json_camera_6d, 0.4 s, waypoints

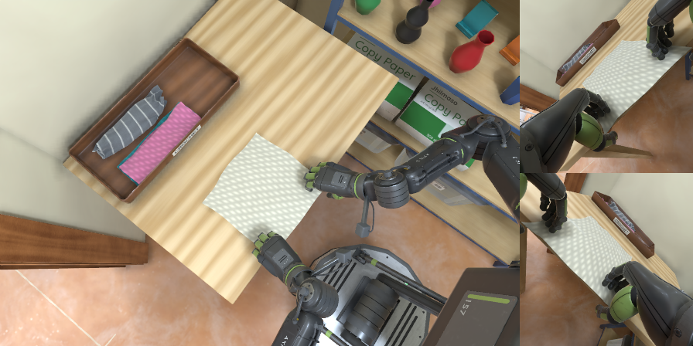R 161 47 941, -9 22 97, -91 -42 1, 38, tips 15 20 124, 22 73 125, 4 73 125, -13 74 122, -28 76 109. L 44 195 900, -7 20 98, 64 76 -11, 38, tips 15 -20 124, 21 -73 126, 3 -73 125, -13 -74 122, -28 -76 109. Base. Camera 933, 1 -25 -97
{"right": {"position": [0.161, 0.047, 0.941], "rotation": [-0.409, 0.882, -0.234, -0.908, -0.419, 0.006], "gripper": 0.038, "thumb": [0.015, 0.020, 0.124], "index": [0.022, 0.073, 0.125], "middle": [0.004, 0.073, 0.125], "ring": [-0.013, 0.074, 0.122], "little": [-0.028, 0.076, 0.109]}, "left": {"position": [0.044, 0.195, 0.900], "rotation": [0.766, -0.618, 0.177, 0.640, 0.761, -0.110], "gripper": 0.038, "thumb": [0.015, -0.020, 0.124], "index": [0.021, -0.073, 0.126], "middle": [0.003, -0.073, 0.125], "ring": [-0.013, -0.074, 0.122], "little": [-0.028, -0.076, 0.109]}, "base": [0.000, 0.000, 0.000]}

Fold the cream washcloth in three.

{"right": {"position": [0.162, 0.048, 0.948], "rotation": [-0.406, 0.883, -0.234, -0.874, -0.450, -0.183], "gripper": 0.039, "thumb": [0.015, 0.020, 0.124], "index": [0.021, 0.073, 0.126], "middle": [0.004, 0.074, 0.126], "ring": [-0.012, 0.072, 0.122], "little": [-0.028, 0.073, 0.109]}, "left": {"position": [0.045, 0.197, 0.907], "rotation": [0.764, -0.619, 0.180, 0.616, 0.784, 0.079], "gripper": 0.038, "thumb": [0.015, -0.020, 0.124], "index": [0.022, -0.074, 0.125], "middle": [0.004, -0.073, 0.126], "ring": [-0.013, -0.074, 0.122], "little": [-0.028, -0.076, 0.109]}, "base": [0.000, 0.000, 0.000]}
